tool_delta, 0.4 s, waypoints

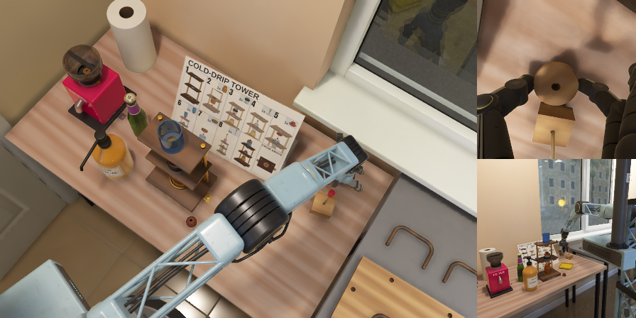R 341 1450 526, 2 99 15, 99 1 -17, 58, tips 0 -43 176, 30 106 171, 0 39 178, -30 107 170. Base. Camera 1505, 3 93 37, 100 -3 0

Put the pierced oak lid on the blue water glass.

R499456447500499501485t500512498i500499500m500482496r500491505 B500500500
